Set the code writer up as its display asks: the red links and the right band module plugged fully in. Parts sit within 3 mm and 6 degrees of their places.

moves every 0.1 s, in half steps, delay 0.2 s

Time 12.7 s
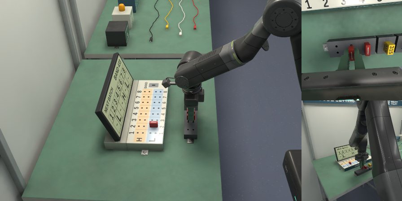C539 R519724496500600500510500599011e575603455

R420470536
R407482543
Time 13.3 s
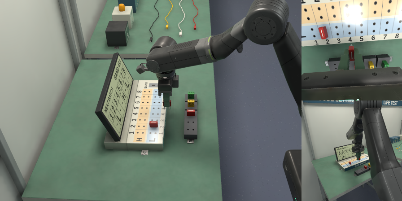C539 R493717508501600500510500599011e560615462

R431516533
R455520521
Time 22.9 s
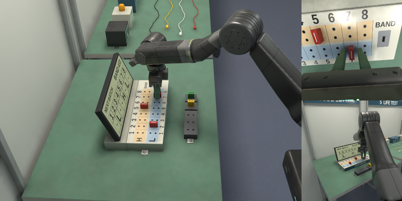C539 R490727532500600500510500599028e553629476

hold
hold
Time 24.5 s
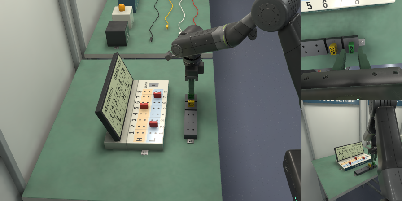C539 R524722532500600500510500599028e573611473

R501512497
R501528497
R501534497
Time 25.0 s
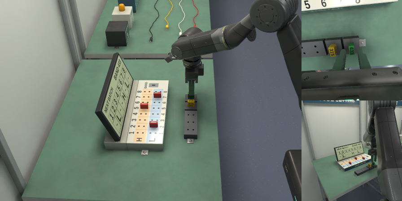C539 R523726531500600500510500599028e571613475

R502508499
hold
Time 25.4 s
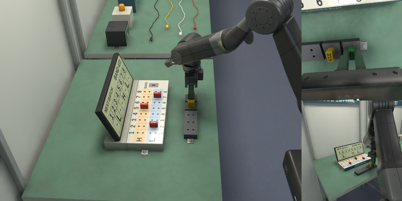C539 R523730531500600500510500599013e570614475

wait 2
R501488497
R497474499
R480458510
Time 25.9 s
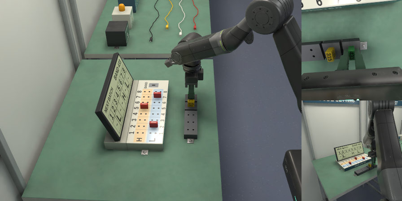C539 R523730531500600500510500599013e570614476

R457452522
R432462535
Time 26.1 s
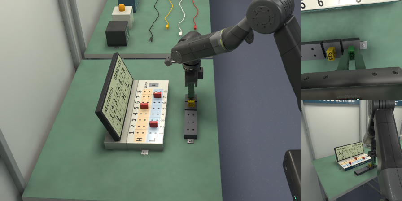C539 R523726532500600500510500599013e571613475

R416478543
R412492547
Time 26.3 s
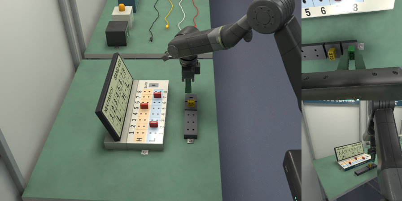C539 R517721535501600500510500599013e568616476

R412498547
R414502546
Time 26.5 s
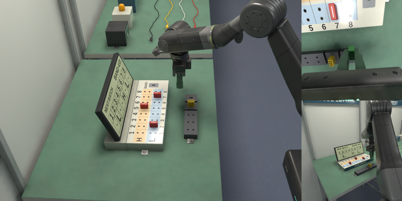C539 R510720539501600500510500599013e565619478

R420508541
R438516532
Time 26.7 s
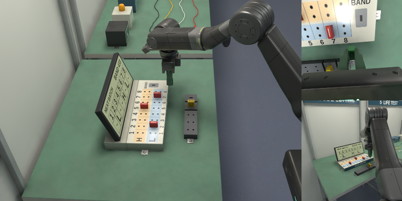C539 R500720544501600499510500599013e559626482

R461518520
R482512509
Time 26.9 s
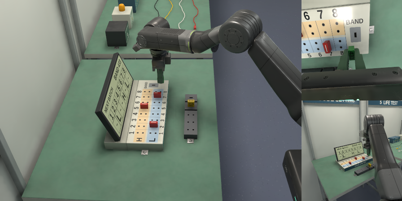C539 R492721549501600499510500599013e553635485

hold
hold
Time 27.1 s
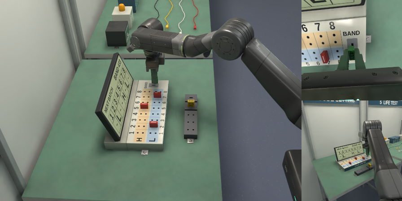C539 R486724552501600500510500599013e549642487

hold
R501502497
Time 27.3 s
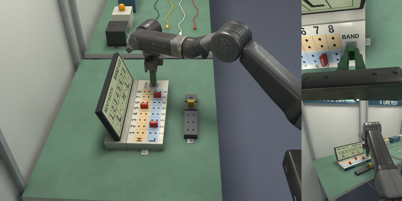C539 R486724552501600500510500599013e549642487

R501506497
R501516497
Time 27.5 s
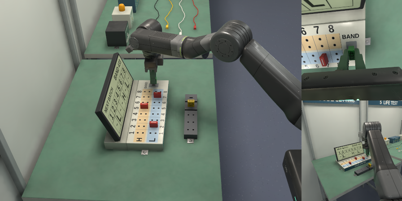C539 R486724552500600500510500599013e549642487

R502522499
R503530496
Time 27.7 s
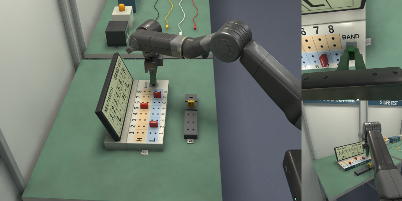C539 R486725552501600500510500599013e549643487

R503538496500500500500
R503536496
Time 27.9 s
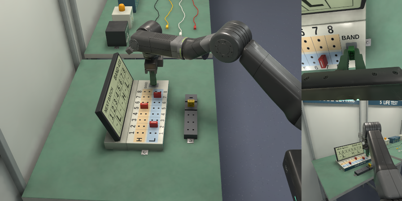C539 R486726552500600500510500599013e548643488

R502528499
R502512499
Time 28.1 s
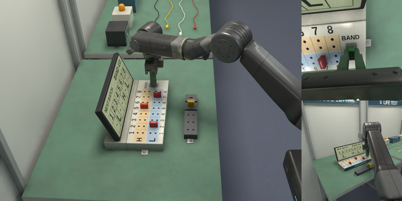C539 R486727552499600501510499599013e548643488

R502498499
R501494497
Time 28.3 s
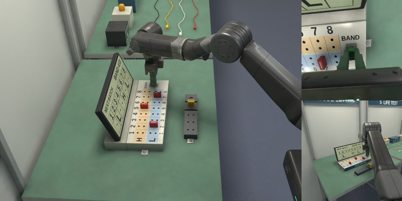C539 R486727552500600501510500599013e548644488

hold
hold
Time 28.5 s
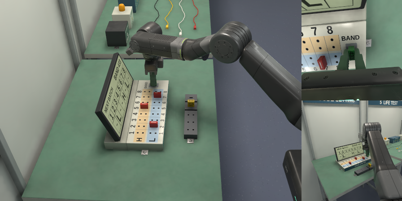C539 R486727552500600500510500599013e548643488

R502494499501500502515
hold
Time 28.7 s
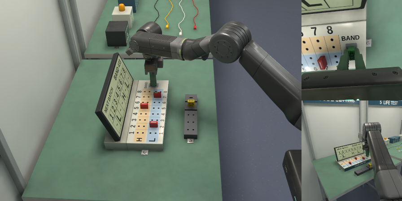C539 R486727552500600500510500599013e548643488

hold
hold
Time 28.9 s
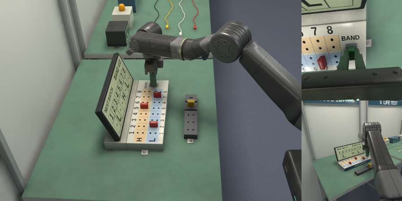C539 R486727552500600500510500599013e549643488

hold
R503498496
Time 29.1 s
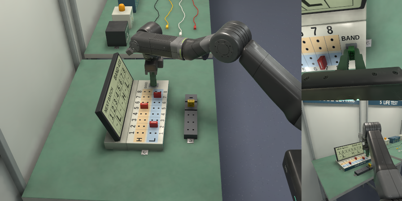C539 R486726552500600500510500599028e549643487

hold
hold
hold
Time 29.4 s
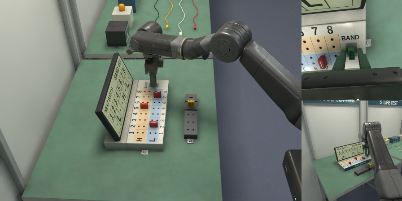C539 R486726552500600500510500599028e549643487

R502480499
R502458499
R505434497
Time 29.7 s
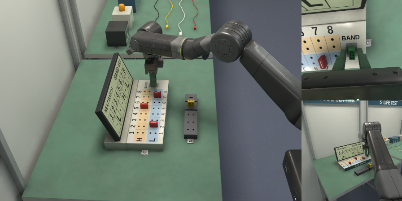C539 R486726552500600500510500599028e549642487

R513422495
R529416496
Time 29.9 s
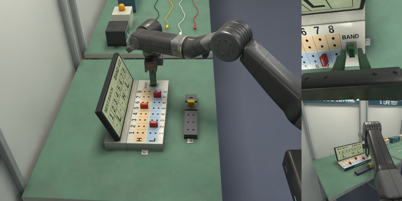C539 R486722552500600500510500599028e549641487

R542418494
R548426493
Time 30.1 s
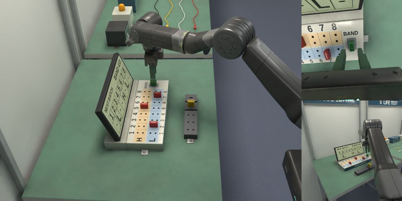C539 R488712551500600500510500599028e553635485

R548438493
R540454495
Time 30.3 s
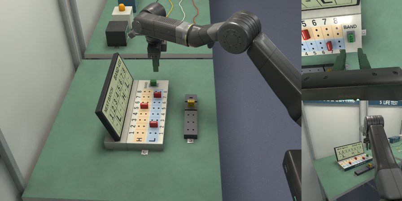C539 R491706551500600500510500599028e555632485

R527468495
R513482495
